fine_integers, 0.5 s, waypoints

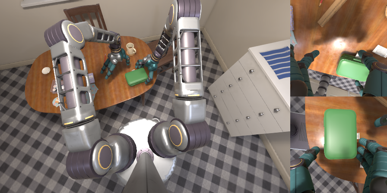R 669 -156 77, 2 43 -90, 99 13 8, 154, tips 0 -93 232, 37 90 235, 0 90 235, -37 90 235. L 764 54 119, -3 8 -100, 39 -92 -8, 159, tips 0 95 232, 37 -164 206, 0 -92 235, -37 -161 210. Camera 33 -15 1155, 35 -9 -93, -24 -97 0
66936,-15647,7685,-18421,-21378,-4967,15436,0,-9274,23230,3685,9020,23479,0,8992,23482,-3685,9008,23473,76449,5416,11919,-29978,-6121,229,15947,0,9540,23228,3685,-16386,20649,0,-9237,23493,-3685,-16069,20986

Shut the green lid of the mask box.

68135,-16140,6153,-18425,-21386,-4974,15516,0,-9320,23221,3685,9066,23473,0,9065,23466,-3685,9054,23467,76474,5418,11885,-29973,-6132,233,16023,0,9518,23207,3685,-16392,20641,0,-9285,23486,-3685,-16549,20517
